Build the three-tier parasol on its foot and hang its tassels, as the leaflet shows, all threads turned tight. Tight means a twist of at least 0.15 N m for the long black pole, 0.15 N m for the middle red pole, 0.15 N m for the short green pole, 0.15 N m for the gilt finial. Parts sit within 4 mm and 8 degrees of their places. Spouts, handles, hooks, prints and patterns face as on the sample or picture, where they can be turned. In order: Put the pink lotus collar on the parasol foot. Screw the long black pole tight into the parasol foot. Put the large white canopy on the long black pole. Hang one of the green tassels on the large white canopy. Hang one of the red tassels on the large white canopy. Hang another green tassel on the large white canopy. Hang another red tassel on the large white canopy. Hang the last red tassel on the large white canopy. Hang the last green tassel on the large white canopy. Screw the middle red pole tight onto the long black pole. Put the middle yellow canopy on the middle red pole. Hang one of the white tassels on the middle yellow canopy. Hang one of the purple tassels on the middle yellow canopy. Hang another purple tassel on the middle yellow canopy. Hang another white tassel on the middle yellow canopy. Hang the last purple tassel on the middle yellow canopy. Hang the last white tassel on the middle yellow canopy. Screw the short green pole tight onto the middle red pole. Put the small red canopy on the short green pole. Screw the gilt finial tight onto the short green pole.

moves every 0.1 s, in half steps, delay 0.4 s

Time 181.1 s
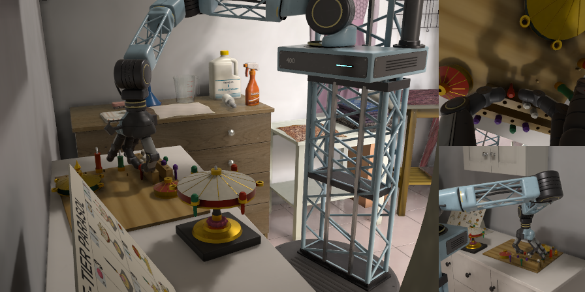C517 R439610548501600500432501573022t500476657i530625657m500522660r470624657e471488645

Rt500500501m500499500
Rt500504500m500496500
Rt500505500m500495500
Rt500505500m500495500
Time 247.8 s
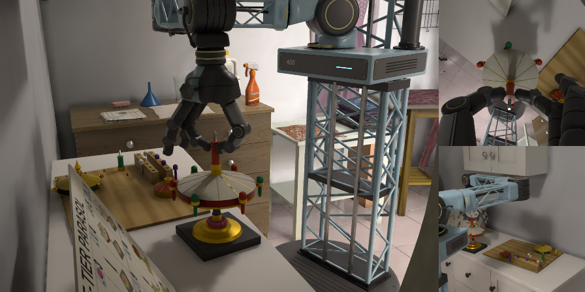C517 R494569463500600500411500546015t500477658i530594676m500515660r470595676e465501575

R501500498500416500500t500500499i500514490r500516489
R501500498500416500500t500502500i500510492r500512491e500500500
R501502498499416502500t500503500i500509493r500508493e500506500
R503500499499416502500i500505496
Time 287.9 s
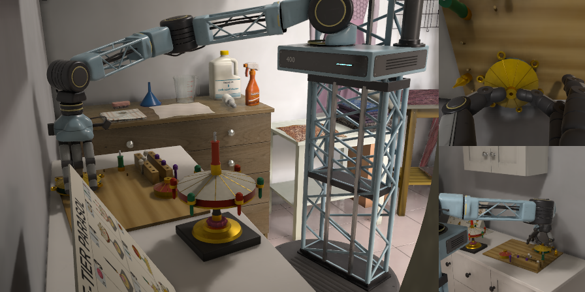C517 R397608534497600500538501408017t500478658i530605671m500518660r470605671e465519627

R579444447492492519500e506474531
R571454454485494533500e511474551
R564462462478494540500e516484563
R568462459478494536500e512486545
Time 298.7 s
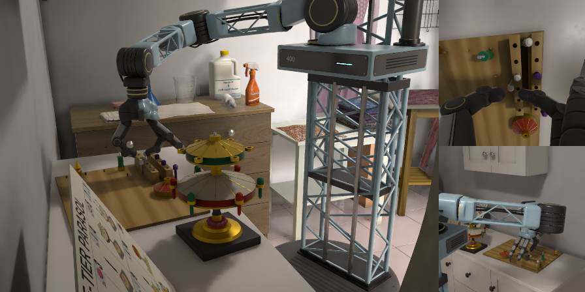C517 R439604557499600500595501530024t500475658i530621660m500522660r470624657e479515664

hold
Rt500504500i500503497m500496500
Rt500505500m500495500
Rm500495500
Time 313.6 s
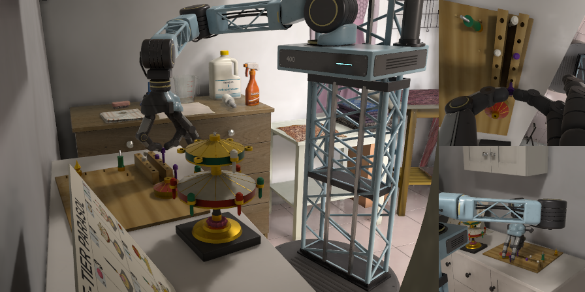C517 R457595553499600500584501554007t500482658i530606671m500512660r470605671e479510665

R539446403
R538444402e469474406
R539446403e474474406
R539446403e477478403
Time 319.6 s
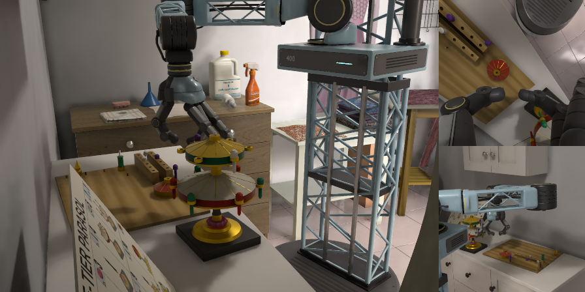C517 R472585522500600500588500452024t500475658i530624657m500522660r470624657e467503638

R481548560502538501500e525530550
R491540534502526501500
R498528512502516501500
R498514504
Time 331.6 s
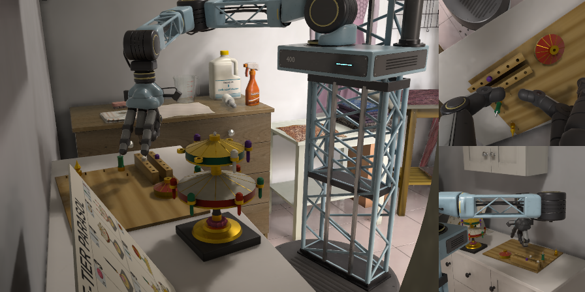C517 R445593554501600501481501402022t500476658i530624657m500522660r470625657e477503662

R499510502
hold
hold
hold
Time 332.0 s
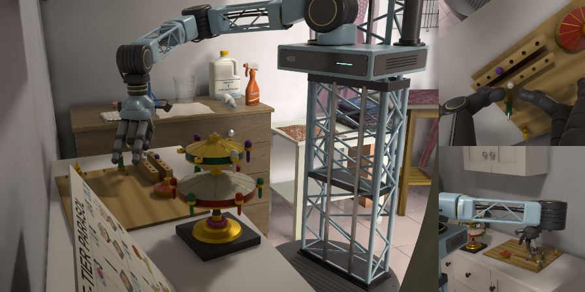C517 R439602563501600500479500402022t500476658i530624657m500522660r470625657e481510668

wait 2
R503510499
R505518498
R504524500
R503520499
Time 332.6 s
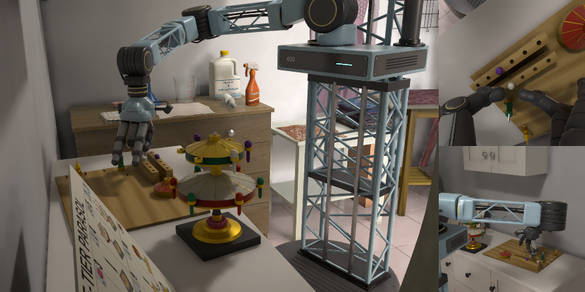C517 R439603563500600500479500402022t500476658i530624657m500522660r470625657e481511668

R500512500
hold
hold
Rt500504500m500496500
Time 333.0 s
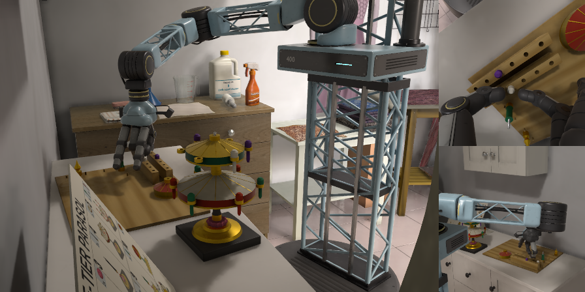C517 R439607563501600500479500402022t500476658i530624657m500522660r470625657e481512668

Rt500505500m500495500
Rt500505500m500495500
Rt500504500m500495500
Rt500503500m500495500
Rt500503500m500495500
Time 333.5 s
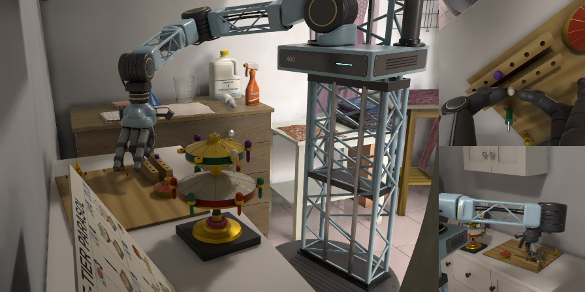C517 R439608563500600500479500402019t500478658i530624657m500520660r470625657e481513668

Rt500504500m500495500
Rt500500499i500500501m500498499
Rt500501498i500496503m500497497r500495504
Ri500493506r500493506
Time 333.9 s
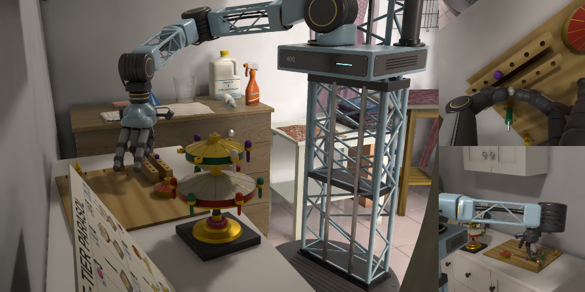C517 R439607563500600500479500402009t500482658i530624657m500514660r470625657e481513668

Rt500503498i500492506m500496498r500493506
Rt500503499i500493506m500496499r500492506
Ri500492505r500492506
Ri500492505r500494505
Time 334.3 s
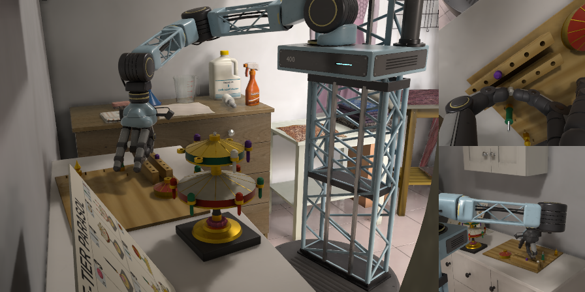C517 R439607563500600500479500402007t500482658i530622659m500512660r470622659e481513668

Ri500492505r500494504
Ri500496503r500498501
R500498500i500497503r500500499
R500496500r500499501e499504497
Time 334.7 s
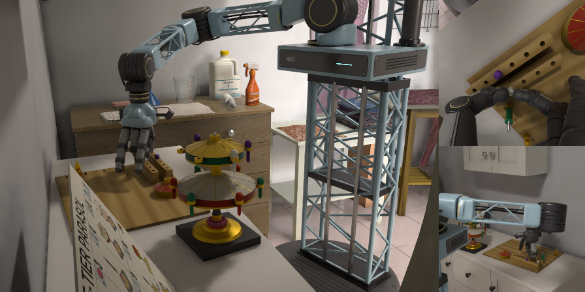C517 R439607563500600500479500402007t500482658i530612666m500512660r470613667e481513668

R500486500i500498501r500496502e500496500
R500474500e501488503
R500456500r500498501e502480505
R503446495e499472502
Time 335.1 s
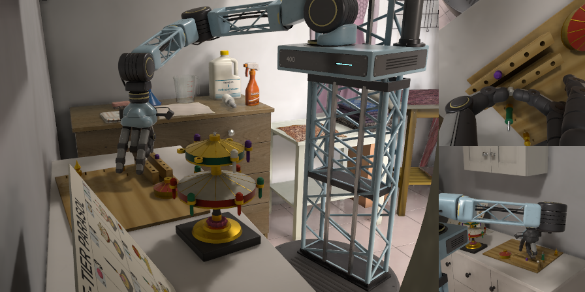C517 R439607563500600500479500402007t500482658i530607670m500512660r470610668e481513668

R510434474e491464488
R521428445500496500500e478462465
R531436419501494498500
R536448405501494498500e461476429
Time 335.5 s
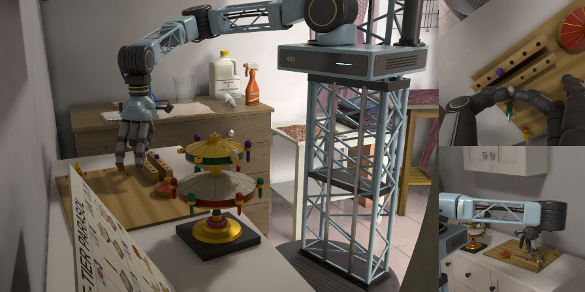C517 R439599563500600500479500402007t500483658i530605671m500512660r470606671e481509669

R538452398500492500500
R539454398500492500500e464480419
R539452398500492500500e466484416
R539452398500492500500e469484410
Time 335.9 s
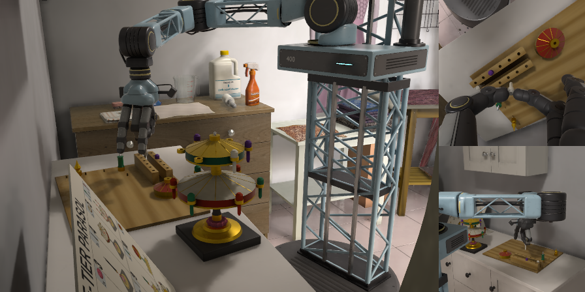C517 R445586549500600500482500402007t500483658i530605671m500512660r470606671e475502659

R539454398500492500500e473476412
R539454398499494502500e476474410
R539452398500492504500e479472404
R539454398500492504500e483476402
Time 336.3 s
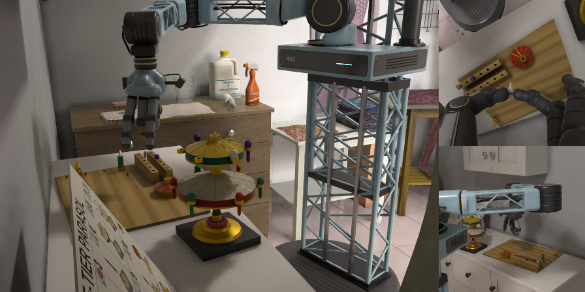C517 R452578531500600501487501401007t500483658i530605671m500512660r470606671e470499646

R539454396500492504500e487474402
R538456398499492502500e492476398
R539458398499492502500e496476398
R540460397500492500500e500482395
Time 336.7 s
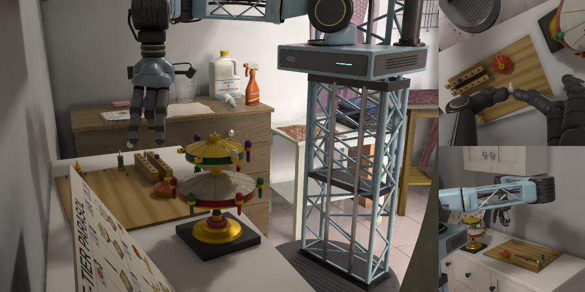C517 R461567507498600501493501400007t500483658i530605671m500512660r470606671e464492622

R541466395499492502500e505482395
R540468394498492504500e509482396
R539470398498494508500e514478398
R536476408500494509500e518480405
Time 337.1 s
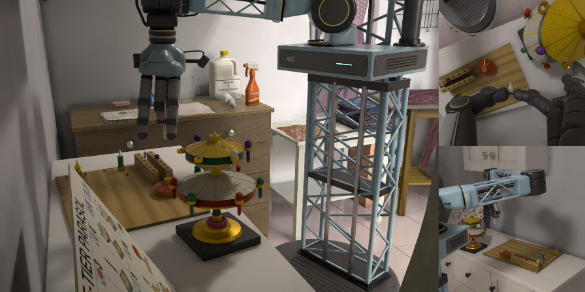C517 R467560489497600501498501400007t500483658i530605671m500512660r470606671e463488606

R525498438499496502500e511502438
R510518469499498490500
R498520495
R499510502498498495500
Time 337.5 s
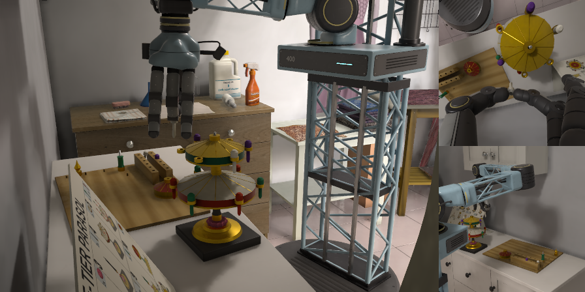C517 R475553468493600501503501400007t500483658i530605671m500512660r470606671e465484585

R502500501
hold
hold
hold
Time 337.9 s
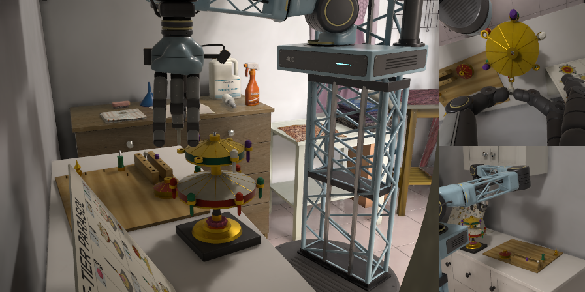C517 R477555462497600501504501400007t500483658i530605671m500513660r470606671e466486576

hold
R503506499
R503512499
R503520499501500498500
R502524501
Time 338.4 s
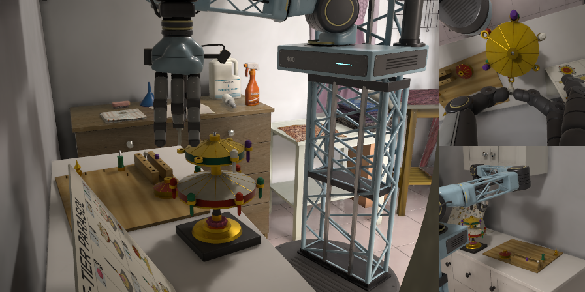C517 R478555462498600500505500400007t500483658i530605671m500513660r470606671e466487576

R502528501e498518499
R500530500e497524501
R500528500
R499522502
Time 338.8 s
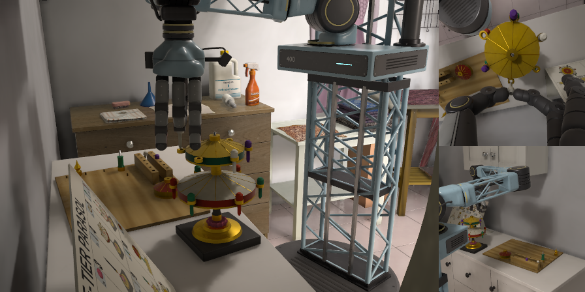C517 R478557461498600500505501400007t500483658i530605671m500513660r470606671e466487576

R501512503
hold
hold
R500500500
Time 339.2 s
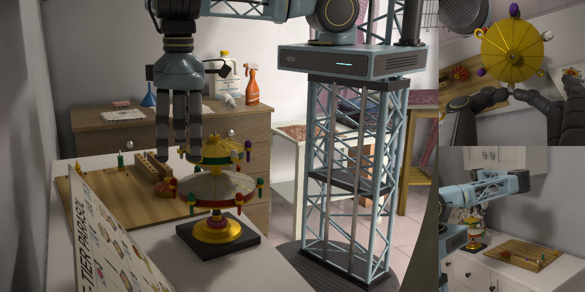C517 R478564461498600501505501400007t500483658i530605671m500513660r470606671e465492576

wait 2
Rt500501500m500498499
R500500500500498500500t500499500m500499500
R500500500500500500500m500501500
Rt500499500
Rt500498500i500505497m500504500r500505497
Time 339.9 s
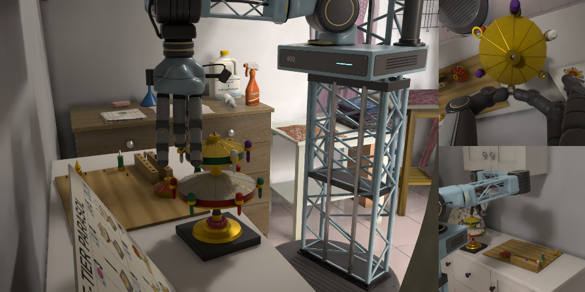C517 R478565462498600501505501400007t500483658i530605671m500513660r470606671e465492576

Rt500494500i500512492m500507500r500511492
Rt500493500i500514490m500508500r500514490
Rt500496500i500512491m500506500r500512491
Ri500508493r500508494
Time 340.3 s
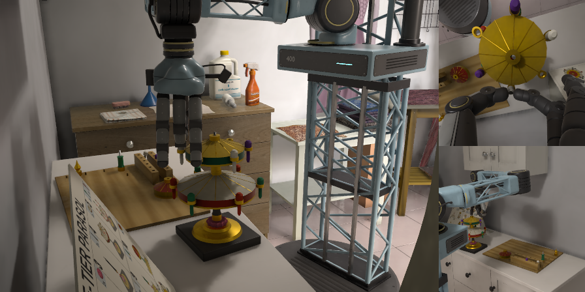C517 R478565462498600501505501400008t500482658i530605671m500513660r470606671e465492576

Ri500505496
R499490502500502500500r500502498
R498470508500506500500i500502499e499490511
R493462530500510500500
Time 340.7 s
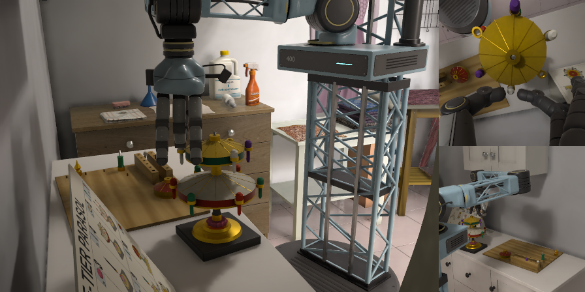C517 R478565462498600501505501400021t500476658i530619662m500521660r470620661e465492576

R482472566499518497500r500503497
R472488594499524497500e487492595
R467498610500528496500e488502610
R469512611500530496500e493508610
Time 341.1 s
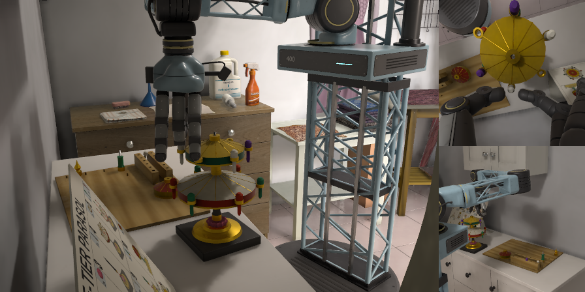C517 R478563462498600501503501400023t500476658i530625657m500522660r470623659e465491577

R470524609501532498500e497510610
R470536609501530498500e502516606
R470544605501530498500e506518606
R471548603501528498500e510522599
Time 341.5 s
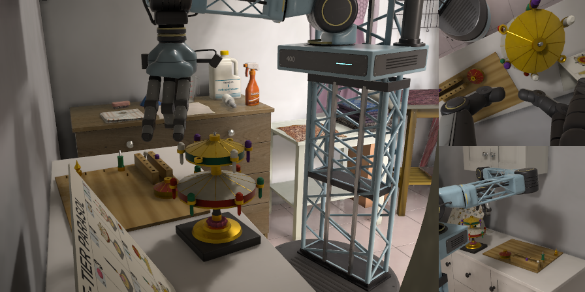C517 R473559479500600500488500401023t500476658i530625657m500522660r470622659e463489594

R472550601502528501500e514522596
R472550601502528501500e518520596
R472552601500530500500e522524597
R472550601501528498500e525524591
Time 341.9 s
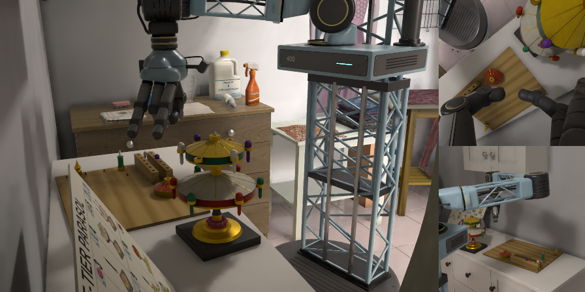C517 R467567503501600499464500407023t500476658i530625657m500522660r470622659e464493621

R472550601501528498500e529524589
R470552600500528500500e534524589
R470550602502530501500e536524588
R471550603502528501500
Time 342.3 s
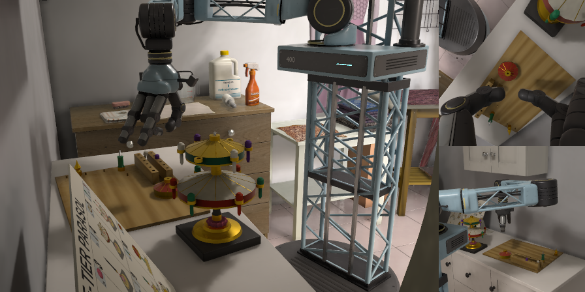C517 R461576521500600500448500414023t500476658i530625657m500522660r470622659e467496636

R473550599500528500500
R474550598500526500500
R473548595500524500500e544534570
R479546575502518501500e537536557
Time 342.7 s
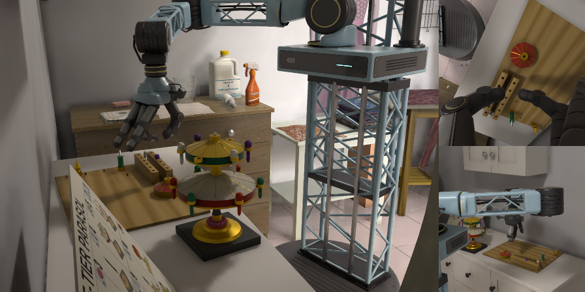C517 R455587542501600500432500427023t500476658i530625657m500522660r470622659e474501655

R488542543502514501500e520530527
R495530518502508501500
hold
hold
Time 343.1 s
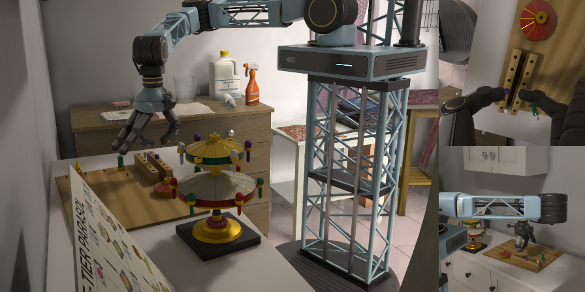C517 R450597562501600500420500440023t500476658i530625657m500522660r470622659e482505671

hold
hold
hold
R500500500
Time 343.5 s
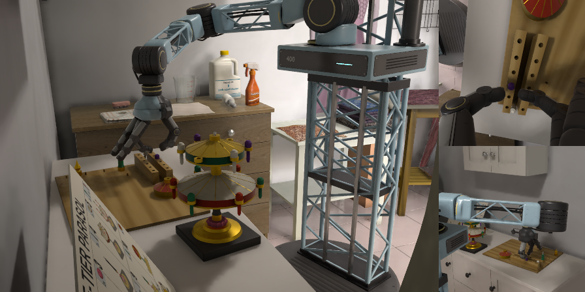C517 R448603568501600500416501446023t500476658i530625657m500522660r470622659e485509675

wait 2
R501510498
R502518496
R502522496
R500520500
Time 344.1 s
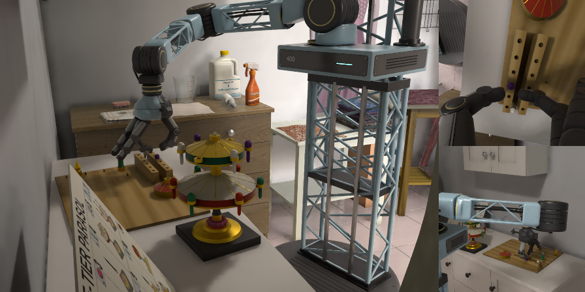C517 R448603568500600500416500446023t500476658i530625657m500522660r470622659e485509675

Re502512501
R500504500
hold
Rt500502500m500498500r500502498
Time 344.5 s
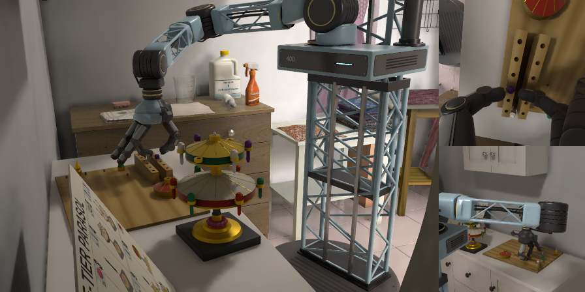C517 R449606568500600500416500446023t500476658i530625657m500522660r470622659e485510674

Rt500505500m500495500
Rm500495500
Rt500504500m500495500r500503497
Rt500504500m500495500
Rm500495500
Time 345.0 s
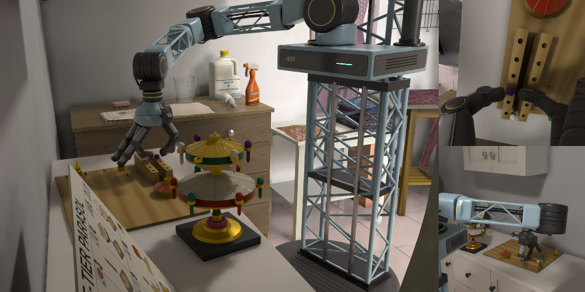C517 R449607568500600500416500446022t500476658i530625657m500522660r470622659e485512674

Rt500504500m500495500
Rt500501500m500498500
Rt500501498i500499501m500497498r500503497
Ri500495504m500496497r500499501
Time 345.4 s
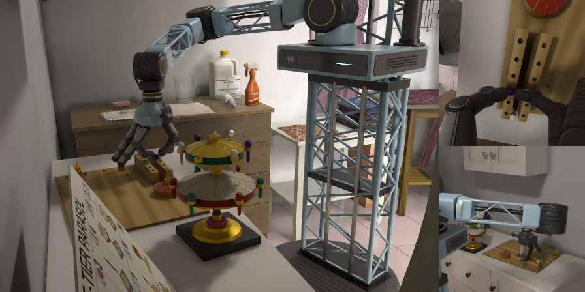C517 R449607568500600500416500446011t500481658i530625657m500515660r470621660e485512674

Rt500503498i500493506m500495497r500497503
Rt500503499i500493506r500496503
Ri500492506m500496499r500496503
Ri500495504r500496503
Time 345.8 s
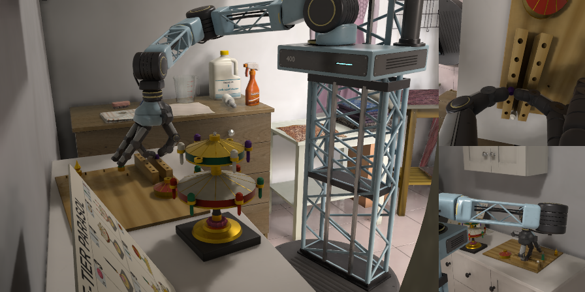C517 R449607568500600500416500446007t500483658i530624657m500513661r470621661e485512674

Rm500496498r500496503
Ri500498501r500496503
Ri500499500
R500498500
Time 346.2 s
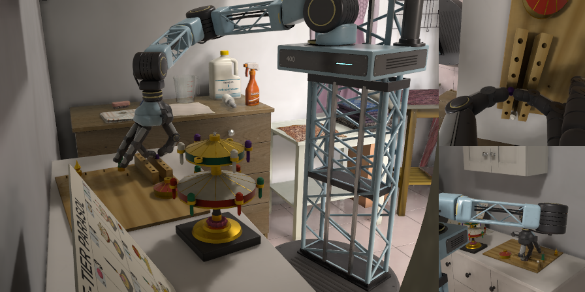C517 R449607568500600500416500446007t500482658i530616664m500513660r470616665e485512674

R500490500i500496502
R500480500i500494504
R500466500e502480505
R500452500e501476503
